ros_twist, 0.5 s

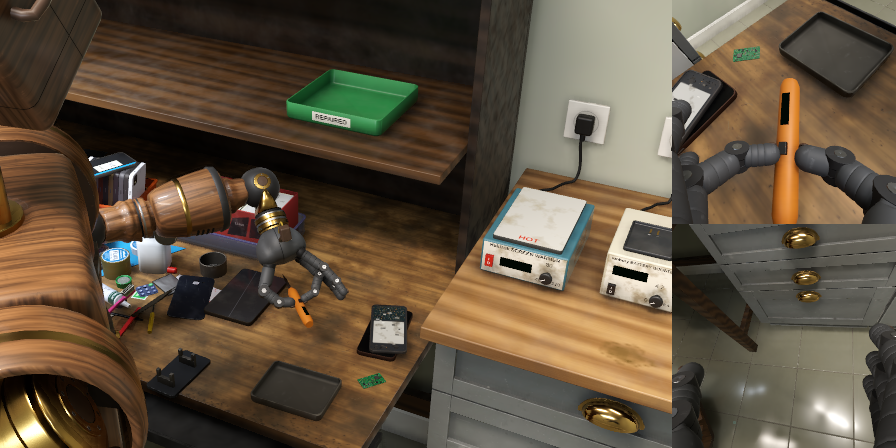R 659 -325 818, 31 68 -67, 82 -54 -17, 126, tips 0 -75 145, 23 74 147, 0 74 147, -23 74 147. L 502 391 817, 12 -73 -67, -98 0 -18, 10, tips 0 17 129, 23 -78 145, 0 -10 131, -23 -78 145. Camera 139 -835 1746, 28 81 -51, 95 -32 1

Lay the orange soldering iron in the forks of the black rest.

right_twist: {linear: {x: 0.001, y: 0.000, z: 0.001}, angular: {x: 0.00, y: 0.00, z: 0.00}}
right_gripper: {position: 0.126}
right_thumb: {thumb_x: 0.000, thumb_y: 0.000, thumb_z: 0.000}
right_index: {index_x: 0.000, index_y: 0.000, index_z: 0.000}
right_middle: {middle_x: 0.000, middle_y: 0.000, middle_z: 0.000}
right_ring: {ring_x: 0.000, ring_y: 0.000, ring_z: 0.000}
left_twist: {linear: {x: -0.020, y: -0.005, z: 0.000}, angular: {x: -0.02, y: -0.03, z: -0.07}}
left_gripper: {position: 0.000}
left_thumb: {thumb_x: 0.000, thumb_y: 0.000, thumb_z: 0.000}
left_index: {index_x: 0.000, index_y: 0.000, index_z: 0.000}
left_middle: {middle_x: 0.000, middle_y: 0.000, middle_z: 0.000}
left_ring: {ring_x: 0.000, ring_y: 0.000, ring_z: 0.000}
